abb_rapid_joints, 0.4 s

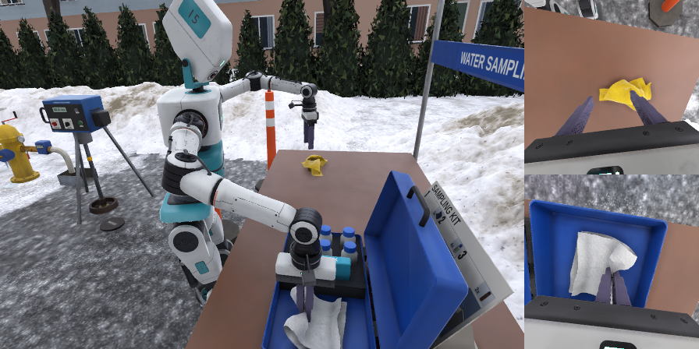R joints 70 88 -89 68 -83 73 -94, 338 -673 40, 0 0 -100, -96 29 0, 5. L joints 104 36 -109 78 103 -82 -140, 549 234 158, 0 0 -100, -1 100 0, 86. Torso joints 391. Base. Camera 219 -1204 667, 6 91 -42, 100 -8 -5
T_ROB_R: MoveAbsJ [70.5,88.2,-88.9,67.9,-83.5,72.9,-94.3], vmax, fine, tool0;
T_ROB_R: g_MoveTo 5.0;
T_ROB_L: MoveAbsJ [104.1,35.7,-108.9,77.8,103.3,-82.4,-140.1], vmax, fine, tool0;
T_ROB_L: g_MoveTo 86.5;
Set_torso [390.6];
Set_base [0.0,0.0,0.0];

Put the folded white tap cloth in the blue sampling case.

T_ROB_R: MoveAbsJ [70.1,89.7,-88.9,70.2,-83.6,72.4,-93.5], vmax, fine, tool0;
T_ROB_R: g_MoveTo 45.0;
